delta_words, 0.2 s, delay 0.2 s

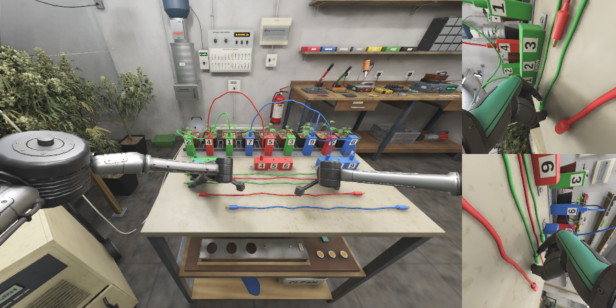R 394 437 417, 71 71 1, -2 0 100, 12, tips 14 28 125, 15 66 125, 6 44 74, -10 40 66, -22 39 60. L -152 437 427, -71 70 -3, 5 1 -100, 12, tips 14 -28 124, 15 -66 125, 7 -44 74, -10 -40 66, -21 -39 59. Base. Head 0 28. Camera 449, 0 58 81, 100 0 0

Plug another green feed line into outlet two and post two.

R away 4 cw 4 close 10t501508500i501494500m500499500r500500500l500500500 L left 1 near 1 tipaway 0 close 7t501494500i500504501m500500500r500500499l500500500 B500500500
